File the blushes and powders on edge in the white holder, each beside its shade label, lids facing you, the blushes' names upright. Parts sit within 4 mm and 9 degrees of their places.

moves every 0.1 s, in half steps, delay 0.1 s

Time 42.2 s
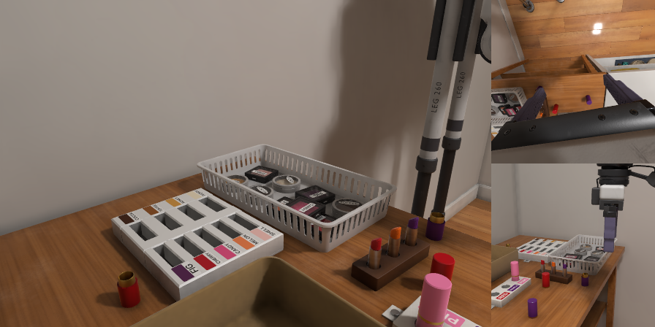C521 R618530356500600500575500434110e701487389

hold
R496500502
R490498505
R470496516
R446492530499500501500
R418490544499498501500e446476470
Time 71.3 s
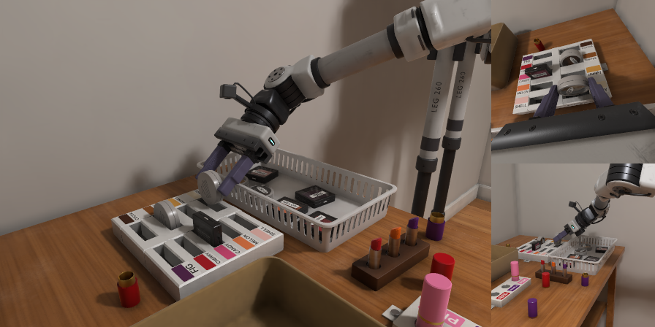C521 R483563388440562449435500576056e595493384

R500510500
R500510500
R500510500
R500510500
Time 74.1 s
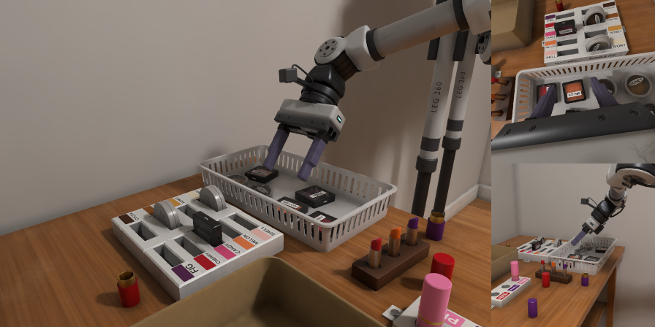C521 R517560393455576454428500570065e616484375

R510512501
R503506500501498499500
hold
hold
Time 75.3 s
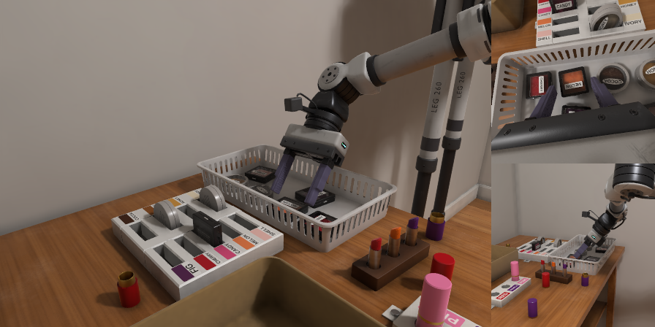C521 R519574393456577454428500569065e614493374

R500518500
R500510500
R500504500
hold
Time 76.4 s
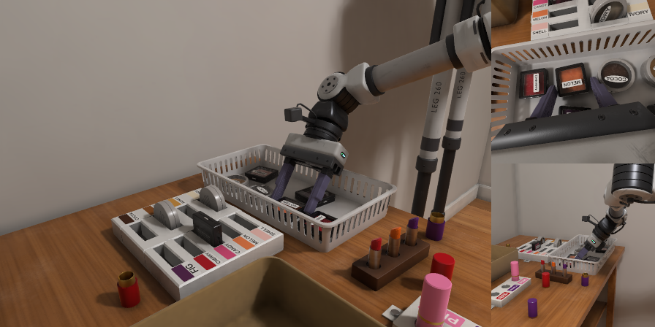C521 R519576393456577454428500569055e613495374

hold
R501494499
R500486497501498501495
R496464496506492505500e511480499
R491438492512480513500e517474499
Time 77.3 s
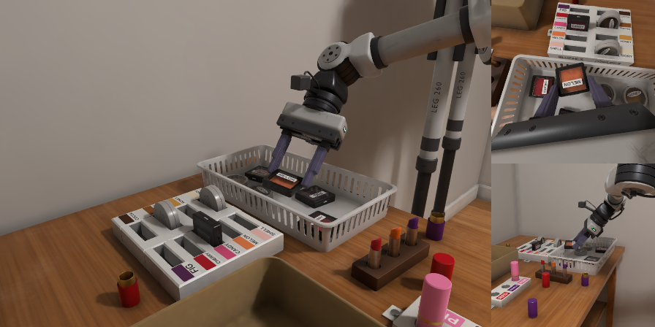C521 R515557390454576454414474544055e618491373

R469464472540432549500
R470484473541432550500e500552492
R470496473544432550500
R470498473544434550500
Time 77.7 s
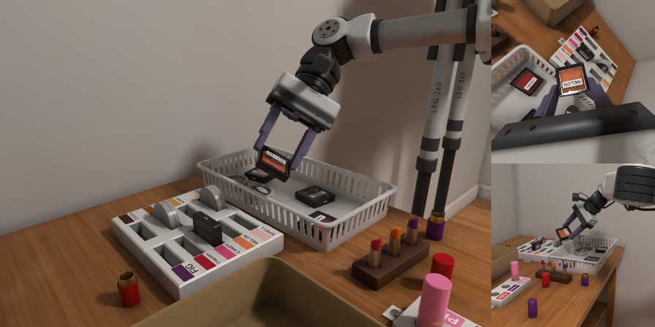C521 R509550384450573453421439489055e618502371

R469500472544434550500
R470500473545434551500
R471500472545436551500e492570506
R471500472547438553500e492566509
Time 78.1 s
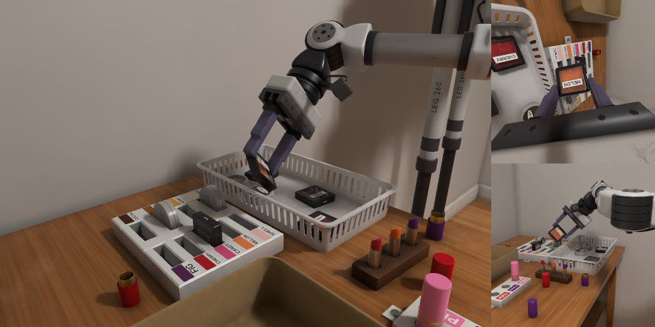C521 R503550379447570452464430438055e617517371

R470500473548438551500e489564512
R470500473548438551500e485566516
R470502473548438551500e484568521
R471508472551440551500e486572525
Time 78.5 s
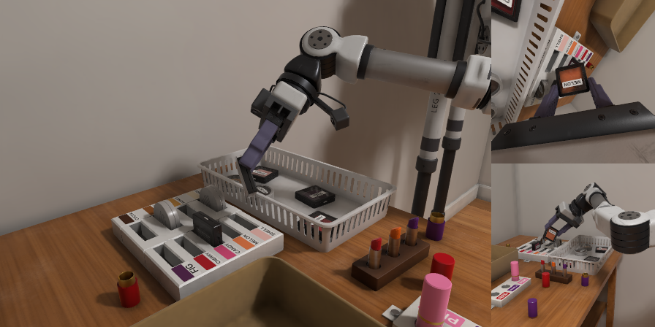C521 R497550373443566451520454414055e614531375

R473522476547446547500e487568526
R479538479539456540500
R485542487527468530500
R491532492515482516500
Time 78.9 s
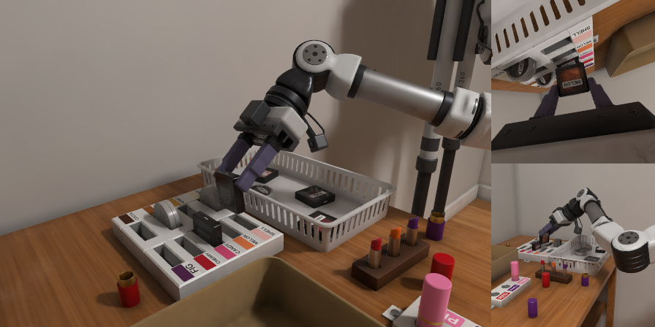C521 R492556368441564451559493420055e612544380

R494516497507492507500
hold
hold
hold
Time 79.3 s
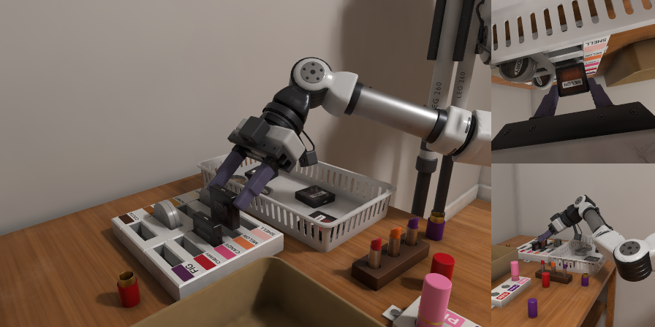C521 R491559367440563450564500423055e612546381

R501502501
R504506501
R506510503
R504512501
R501510501
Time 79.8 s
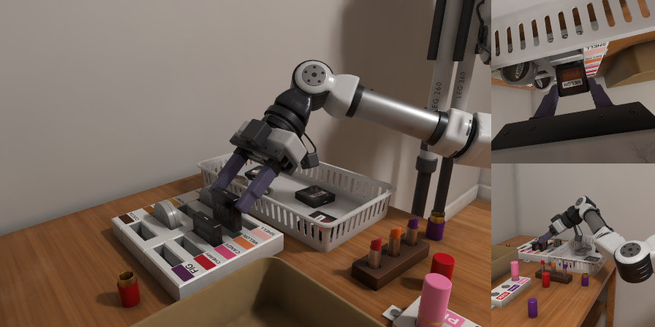C521 R492561368440563450564500423055e612548381

R500510500
R500510500
R500514500
R500518500501498499500
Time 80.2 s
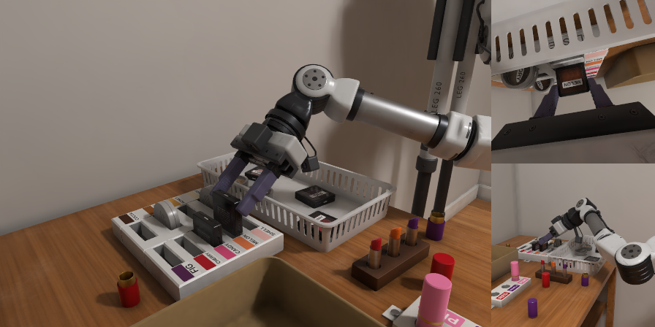C521 R492562368440562450564500423055e613549382

R500522500
R499502499501500499500
hold
hold
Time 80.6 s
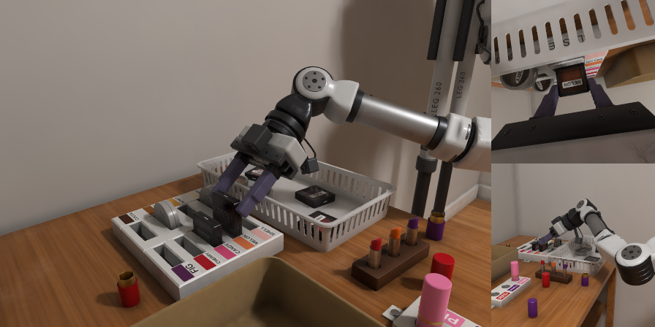C521 R491562368440562450564500423055e613549382

hold
R501500501
hold
R501500501501500499500
R500496500
R500492500
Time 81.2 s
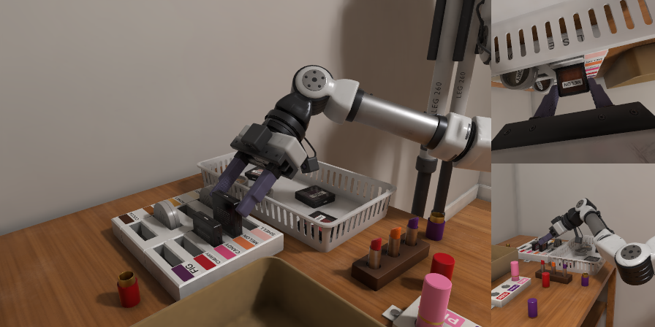C521 R492562368440563450564500423055e612548382

R500488500501498499500
R500488500
R500492500
R500496500
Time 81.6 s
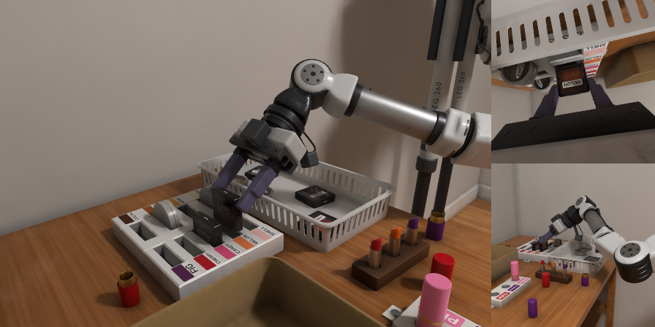C521 R492560368442564450565500424055e611547382

hold
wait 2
R500502500
R499506501
R496508502500502500500
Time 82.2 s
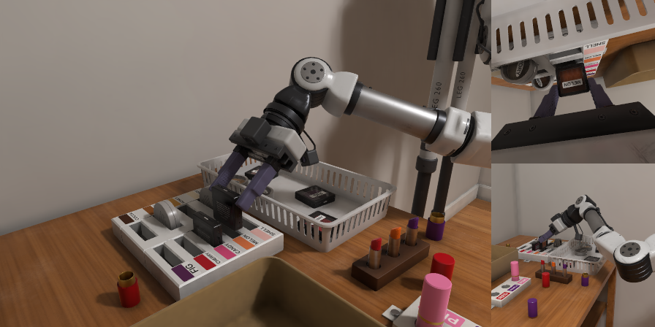C521 R492560368441564450565500424055e611547382

R496510502
R497510500
R500510500499500501500
R500510500
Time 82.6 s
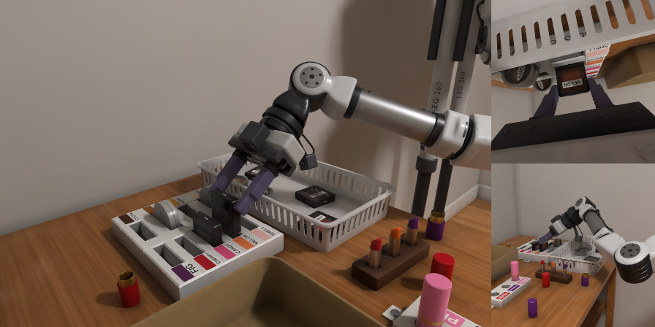C521 R491562368441564450564500423055e612549382

R500510500
R500512500
R500512500
R500510500
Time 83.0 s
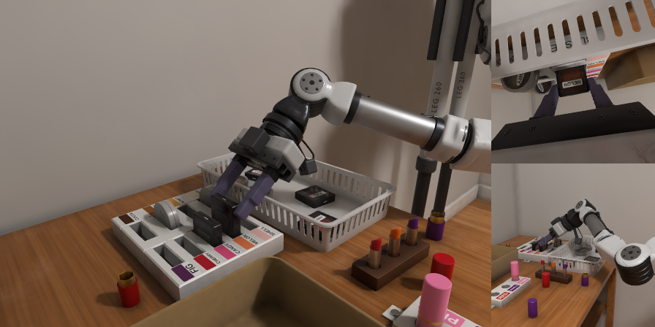C521 R491564368441563450564500423055e612550383

R500510500
R500510500
R500510500
R500508500
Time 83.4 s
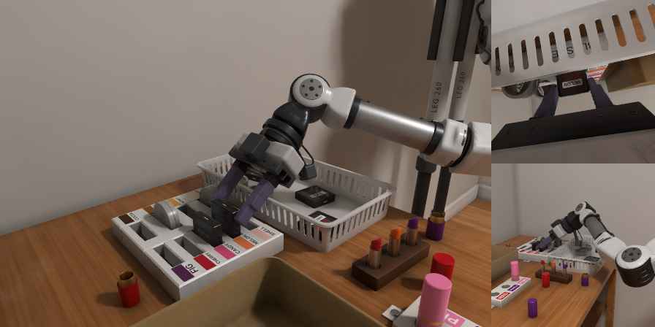C521 R491566368441563450564500423055e612551383

R500510500
R500510500e504498498
hold
hold
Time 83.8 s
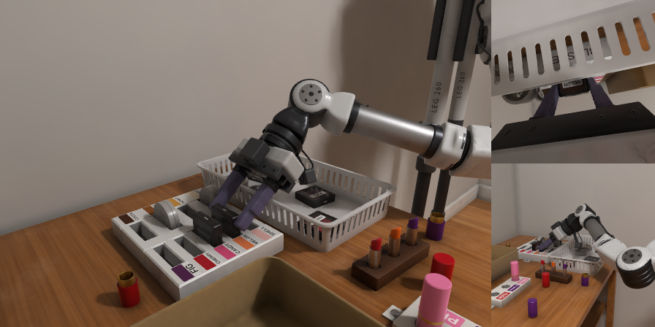C521 R491568368441563450564500423055e613551383

hold
R500500500500500500510
hold
hold
hold
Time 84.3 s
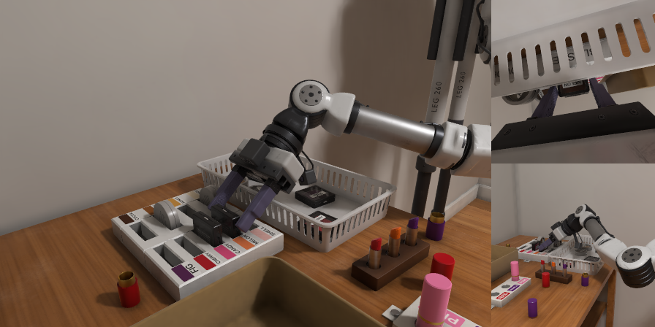C521 R491568368441563450564500423065e613551383

R500496500
R500486500
R501470501503500500500
R503450503506498500500
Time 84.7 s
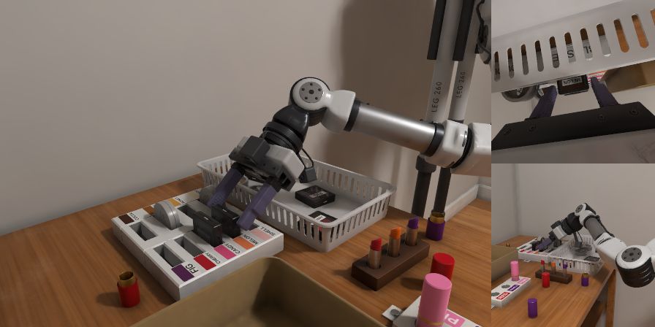C521 R491565368441563451564500423065e612550383

R510442506514496502500
R524456518530490505500
R538476529550482507500e511510499
R550492540568474507500e513524506
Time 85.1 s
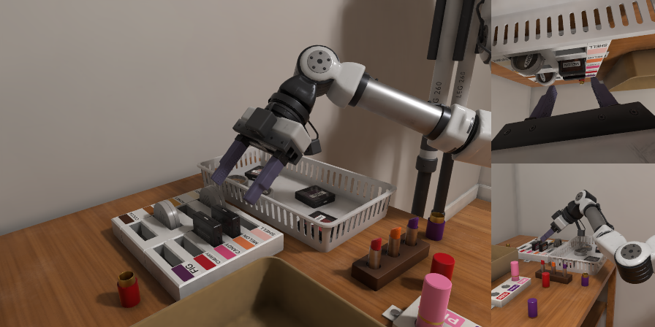C521 R496556372442571460569518430065e613549382

R558498543578468505500e513534512
R562502547582464501500e511538518
R564502549585462495500e507538519
R564502549584460490500e505536521
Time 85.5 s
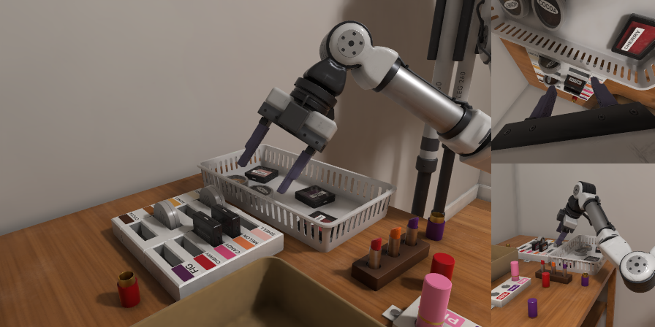C521 R510556382447585496583551476065e615556385

R564502549581458484500e504536522
R564502549580458480500e515522510
R564502552579460474500e536506489
R564502549578462470500e554490473
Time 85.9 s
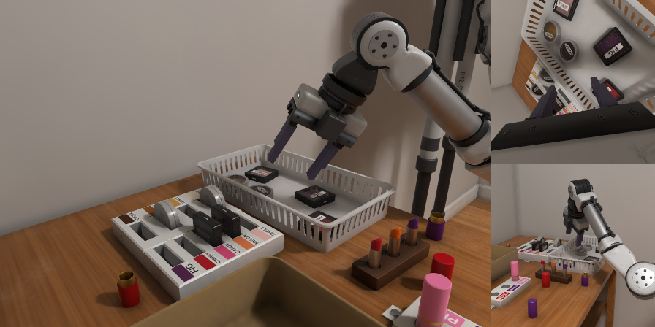C521 R521556391455585526589541522065e619561387

R558506546573464469500e555494477
R550518540562470470500e544514496
R539528532547478475500e536522505
R522528520529486483500e526514504
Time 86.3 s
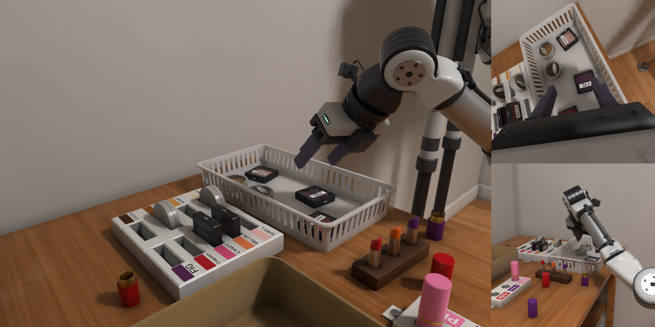C521 R531559400462576552585506552065e628563385

R510518509515494492500e518504500
R503510503505498497500
hold
hold
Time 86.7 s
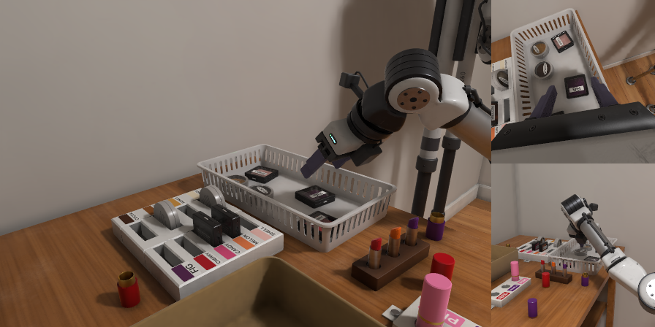C521 R533562401463574556584499555065e631563385

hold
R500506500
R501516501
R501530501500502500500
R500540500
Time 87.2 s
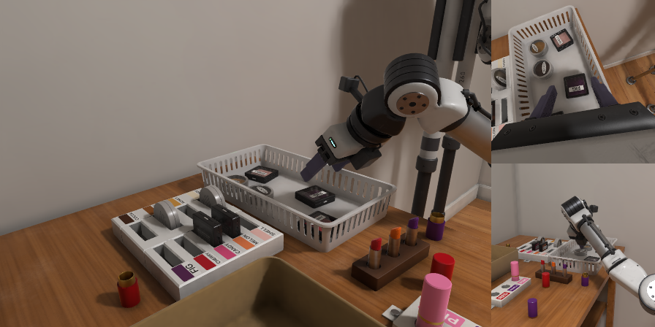C521 R533566401464574557584500554065e631565386

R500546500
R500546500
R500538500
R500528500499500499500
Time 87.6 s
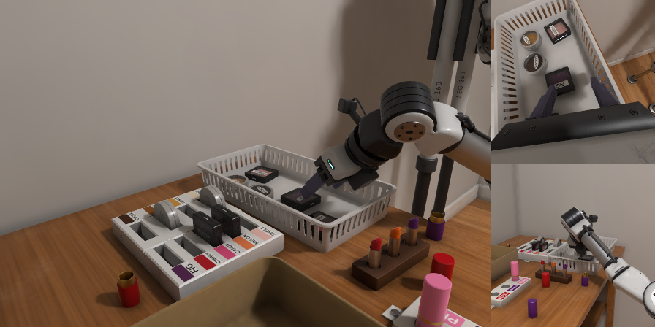C521 R533574401463574557584500554065e633569389

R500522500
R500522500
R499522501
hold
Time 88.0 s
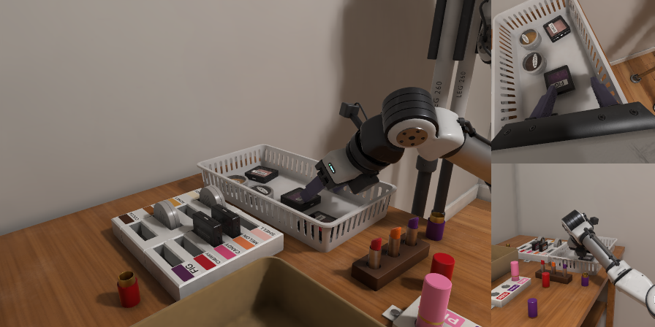C521 R533574401462574556584502554065e633570390

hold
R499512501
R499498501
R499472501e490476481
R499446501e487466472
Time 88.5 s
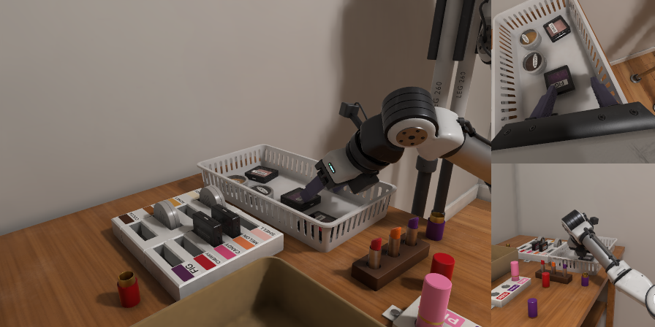C521 R533572401464574556584500554065e633569389

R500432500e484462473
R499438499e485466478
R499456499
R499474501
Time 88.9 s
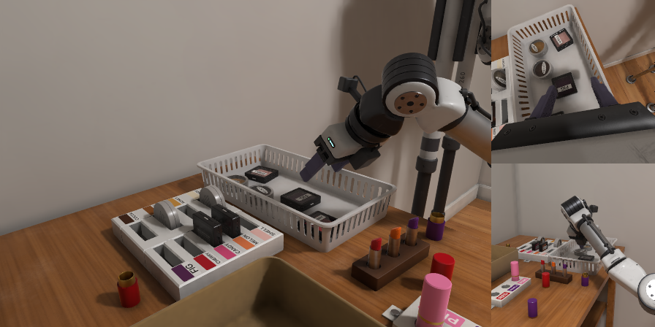C521 R532561401464575556584500554065e630562384

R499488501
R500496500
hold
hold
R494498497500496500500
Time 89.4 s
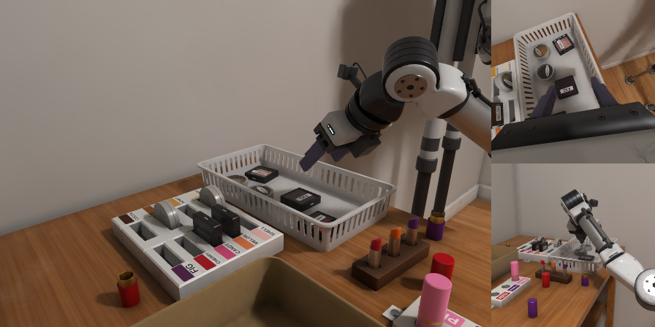C521 R532558401464575556584499554065e629561383

R490498494500492500500
R481508488500486500500
R474520485499482501500
R474522487500484503500
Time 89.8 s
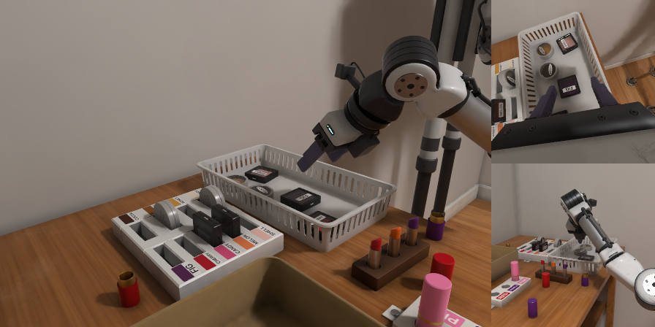C521 R529559399460575553580499560065e629562384

R484516491501488501500
R493508496
hold
hold
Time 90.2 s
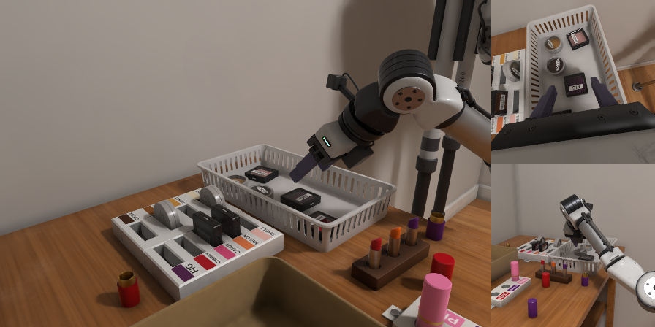C521 R526562398456574551576500565065e629563385

hold
R500508500
R500516500
R500530500499502499500
R500540500
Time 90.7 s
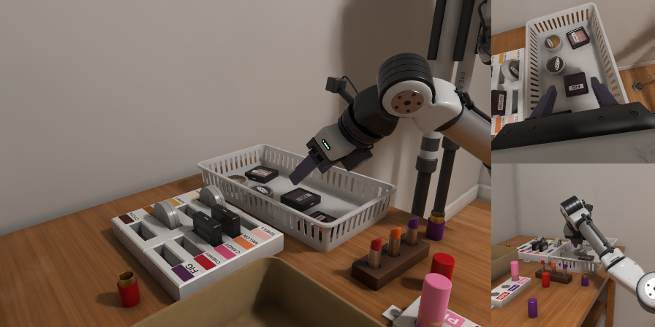C521 R526564398456574551576500565065e629565386

R500546500
R500544500
R501538501e510514509
R500528500
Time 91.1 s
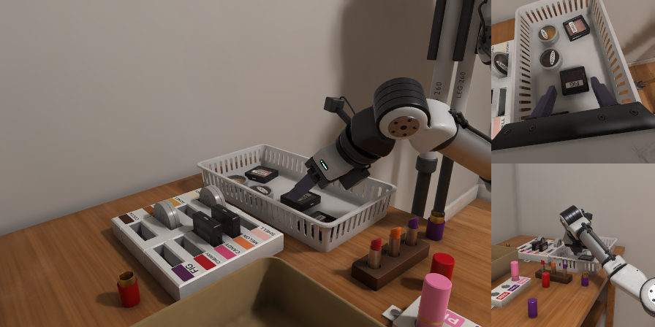C521 R526574398457575551576500565065e631568389

R500518500
R500510500
R500504500
hold
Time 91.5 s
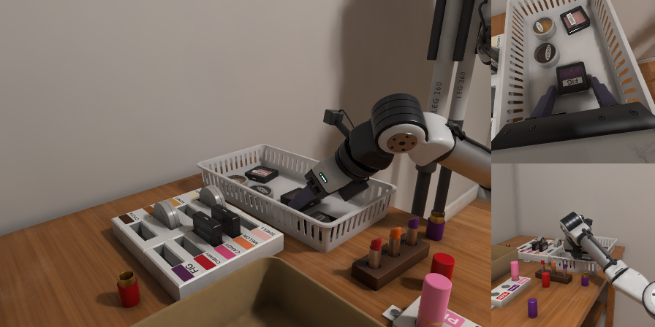C521 R526577398457575551576500565065e632569389

hold
R500500500500500500487
hold
hold
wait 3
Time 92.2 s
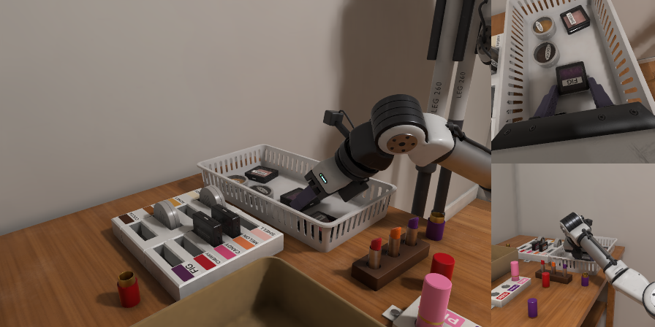C521 R526577398457575551576500565055e632569389

R500496500
R499488499499500501495
R491466492493504505500
R481440483482510508500
R464418471465518515500
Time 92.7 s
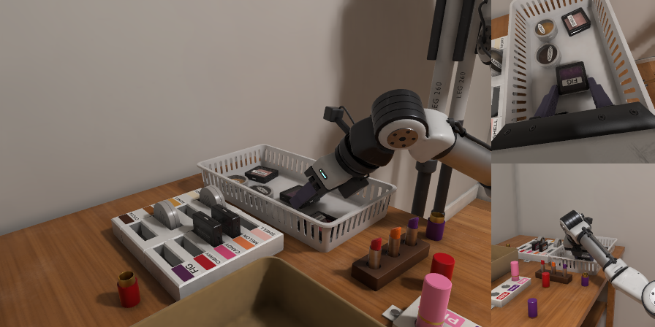C521 R525572397456576549577504563055e629565387

R448404456450526523500e458410451
R435406447439534526500e452400455
R427416440432538525500e451400465
R424440438430540521500e453412477
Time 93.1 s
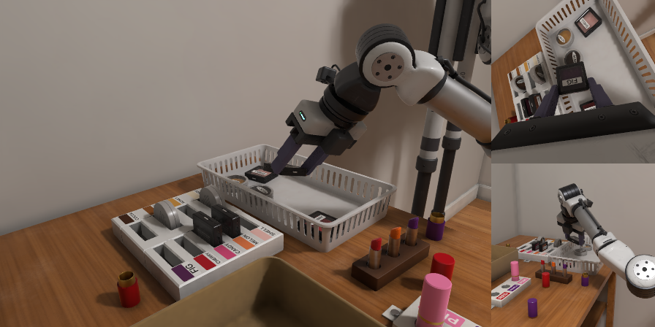C521 R512551386452584525586539534055e619546378

R424466435427540518500e458428487
R426488436426540514500e464444495
R426498436424542510500e466450499
R424500435424542504500e461454505
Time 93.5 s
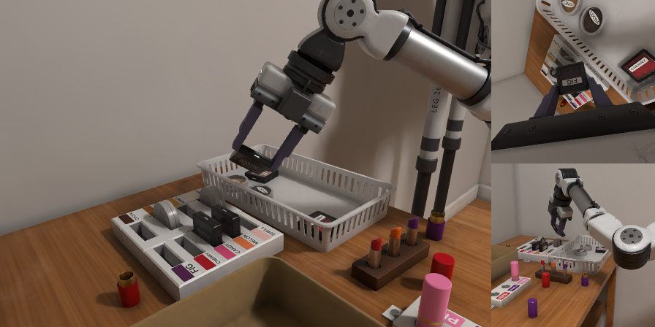C521 R499546375447585500585552490055e611532376

R424504435425540500500e461456508
R426512436423538496500e460462512
R428528436423536493500e458474517
R434542441431532490500e460486521
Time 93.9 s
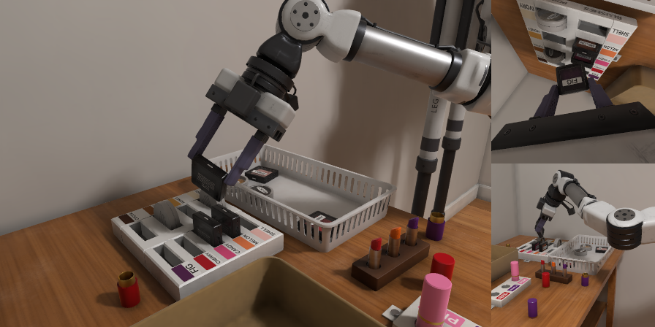C521 R483547361444578471575532442055e602524379

R446556452443526489500
R461552465458518492500
R479540481476510494500
R491522492489504498500
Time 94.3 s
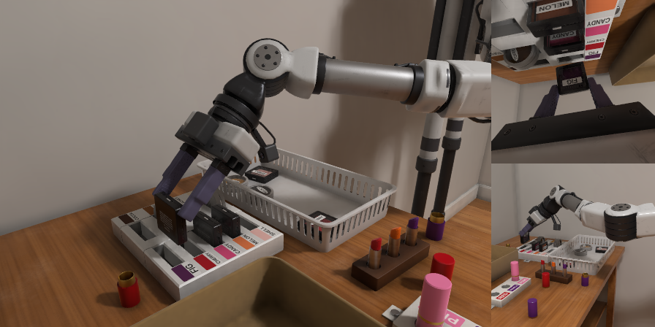C521 R473556352443568454565503424055e596525382

hold
hold
hold
hold
hold
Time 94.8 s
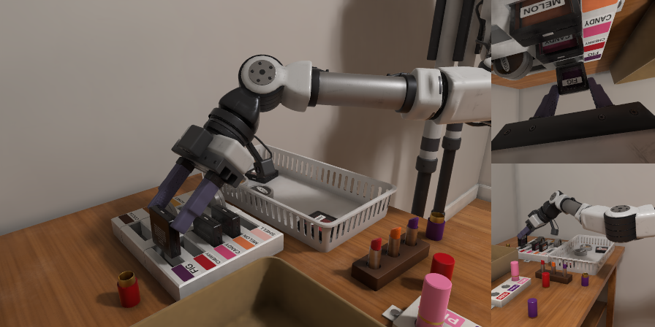C521 R472558352443566452564500423055e596525383

R500502500
R500508500503500497500
R500512500
R500512500503500497500
R501510499
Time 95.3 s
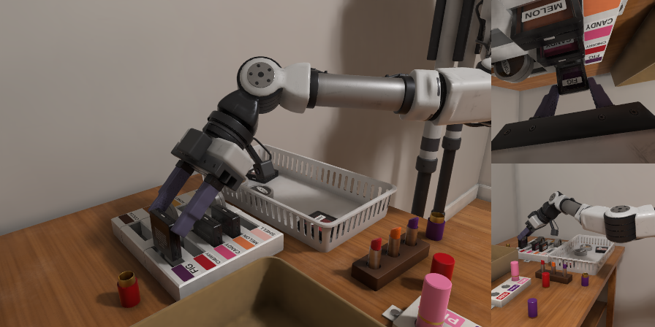C521 R472560352444568453564500423055e595526383

R500510500
R500510500
R500512500
R500510500
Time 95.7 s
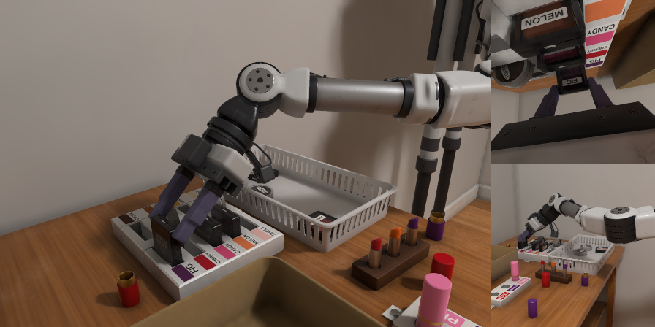C521 R472562352444569453564500423055e595527384

R500510500
R500510500
R500510500
R500510500
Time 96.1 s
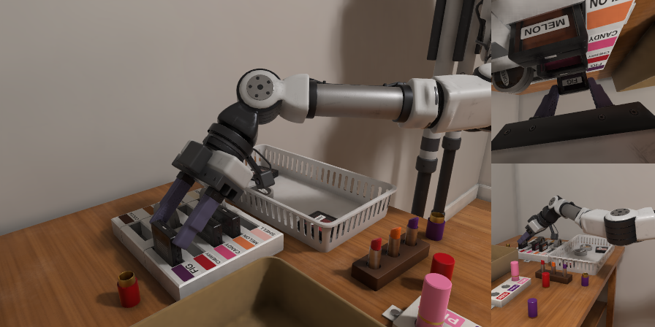C521 R472565352444568453564500423055e595528384

R500510500
R500510500
R500510500
R500508500
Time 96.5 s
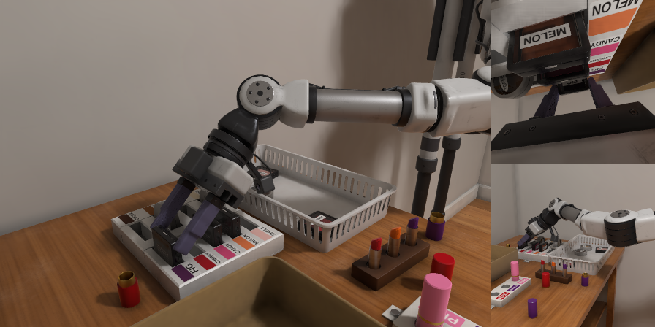C521 R472567352444568453564500423055e595529384

hold
hold
R500502500500500500511
hold
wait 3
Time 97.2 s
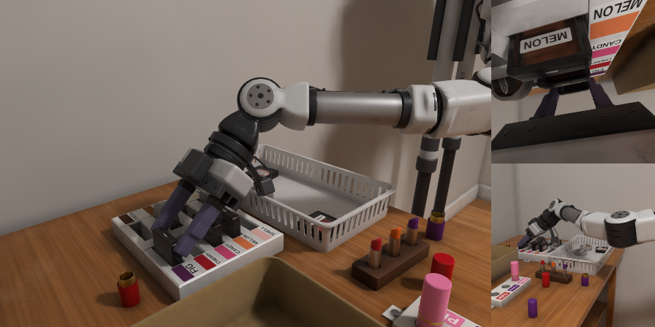C521 R472567352444568453564500423065e595529384

hold
R500494500
R500484500e498482496
R501466501501500499500e500474494
